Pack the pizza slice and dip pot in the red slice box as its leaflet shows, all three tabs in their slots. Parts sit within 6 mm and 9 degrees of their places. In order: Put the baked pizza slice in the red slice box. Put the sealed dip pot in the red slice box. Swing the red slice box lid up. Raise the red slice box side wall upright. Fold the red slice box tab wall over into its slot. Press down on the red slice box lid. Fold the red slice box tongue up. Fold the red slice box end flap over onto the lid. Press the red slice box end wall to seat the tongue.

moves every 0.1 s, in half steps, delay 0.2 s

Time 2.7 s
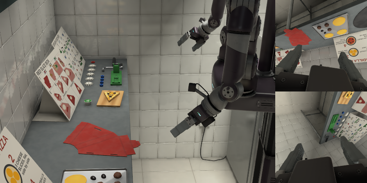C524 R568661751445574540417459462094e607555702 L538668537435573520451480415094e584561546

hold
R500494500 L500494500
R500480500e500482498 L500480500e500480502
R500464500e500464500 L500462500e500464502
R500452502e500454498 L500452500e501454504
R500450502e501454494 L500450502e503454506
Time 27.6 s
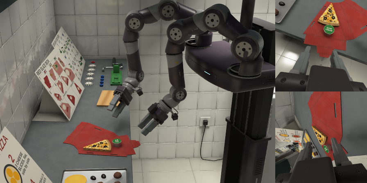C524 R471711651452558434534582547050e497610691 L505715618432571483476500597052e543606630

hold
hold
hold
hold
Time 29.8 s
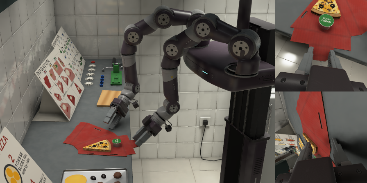C524 R467727650452558434535581547049e497626689 L499733622431570483476500597039e542623631

L499490497503500493500
L499486497504500491500
L499484497502500488500
L499484497503500486500
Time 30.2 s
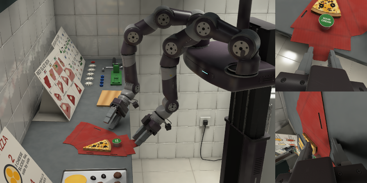C524 R467727650452558434535581547049e497626689 L499731622434574484476500597039e541621630

L496484499503498486500
L499484497503498486500
L501486498502500490500
L501490498503500493500
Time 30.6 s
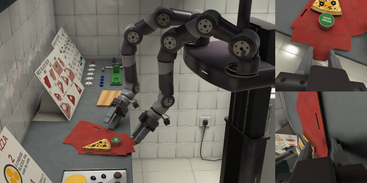C524 R467727650452558434535581547049e497626689 L498728622442580485476500597039e539614628

hold
hold
hold
hold
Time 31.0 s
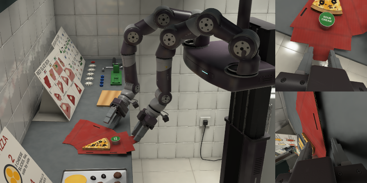C524 R467727650452558434535581547049e497626689 L498727622446583487476500597039e538610626

hold
L503500499
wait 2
L503498499
hold
R500502494
R494502487
R488502476
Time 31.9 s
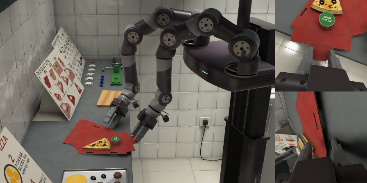C524 R467727650452558434535581547049e497626689 L498727622446583487476500597039e538611627

R483502472
R486502475
R489502483 L501502498499502502500
R494502489500496504500 L501504498498500506500
